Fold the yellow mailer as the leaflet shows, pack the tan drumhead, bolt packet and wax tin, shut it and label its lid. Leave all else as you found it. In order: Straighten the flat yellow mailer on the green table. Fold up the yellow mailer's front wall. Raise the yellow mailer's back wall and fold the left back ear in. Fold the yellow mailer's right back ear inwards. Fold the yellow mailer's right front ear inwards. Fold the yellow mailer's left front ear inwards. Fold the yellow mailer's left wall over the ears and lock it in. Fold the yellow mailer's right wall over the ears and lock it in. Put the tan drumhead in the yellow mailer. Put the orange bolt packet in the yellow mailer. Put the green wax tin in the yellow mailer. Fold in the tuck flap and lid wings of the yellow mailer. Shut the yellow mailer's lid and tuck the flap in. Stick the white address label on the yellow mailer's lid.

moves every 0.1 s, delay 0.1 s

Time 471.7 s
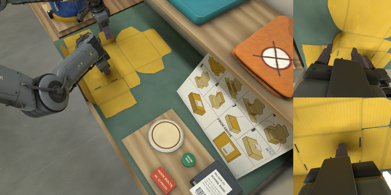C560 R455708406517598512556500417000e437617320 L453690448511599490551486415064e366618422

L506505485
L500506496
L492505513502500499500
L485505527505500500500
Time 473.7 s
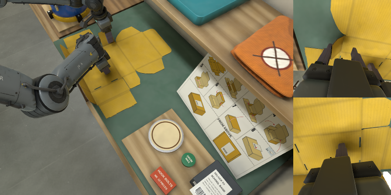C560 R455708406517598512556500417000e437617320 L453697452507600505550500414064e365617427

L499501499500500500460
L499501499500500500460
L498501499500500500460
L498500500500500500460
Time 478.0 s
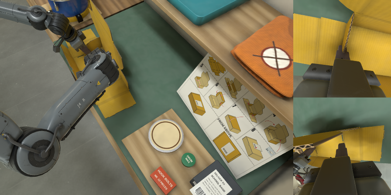C560 R467688383501589546546541421000e438614279 L428708438530594517550500414002e327625429

R535500489513504502500
R539504508510506496500
R530514521507505495500
R519522525504503496500
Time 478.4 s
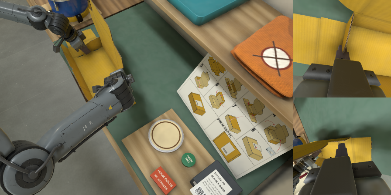C560 R484690383505578563540556428000e439615280 L428708438530594517550500414002e327625429

R504525522501502497500
R491523513499502497500
R480515499497502495500
R473505488496503493500
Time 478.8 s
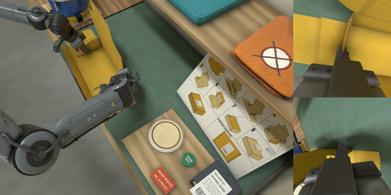C560 R483699389510577563541554427000e435618286 L428708438530594517550500414002e326625429

R467502488493502491500
R468500494490502489500
R471498504489502489500
R471498511488502489500
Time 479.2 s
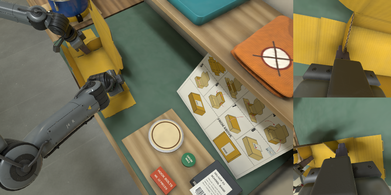C560 R469699386523582552545539420000e426620280 L428708438530594517550500414002e327625429

R475498517488501490500e497506518
R479499522489500491500e503505528
R487499527490500491500e507505537
R493499531490501491500
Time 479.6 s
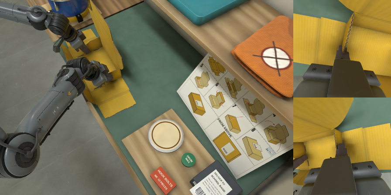C560 R459699394536585538548517414000e426623291 L428708438530594517550500414002e327625429

R503499532491501492500
R510499530492500493500
R508499518
R502496504
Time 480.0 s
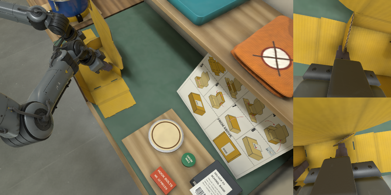C560 R461698407546585526549501413000e429623308 L428708438530594517550500414002e327625429

R492485485501500502500
R483472473503500505500
R478472464502499509500
R476478461501499511500
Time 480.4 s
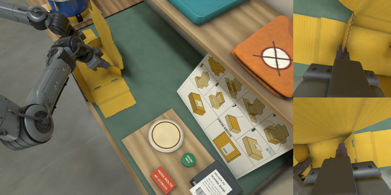C560 R455690400541587528549505413000e427623294 L428708438530594517550500414002e327625429

R474486459500499511500
R473493459499499510500
R483498474499500506500
R496500491499500502500
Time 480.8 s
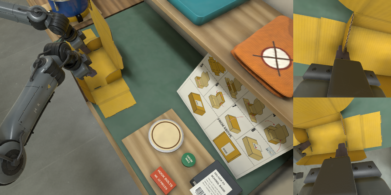C560 R444685383527592529549513414000e413623278 L428708438530594517550500414002e327625429

hold
hold
R500500499
hold
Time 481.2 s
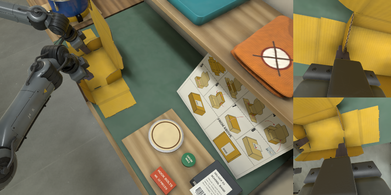C560 R443684383526592528549513414000e413623278 L428708438530594517550500414002e327625429

R492500491500500501500e502496490
R478500474500500502500e499490474
R468500462500500503500e496485463
R465499459500499503500
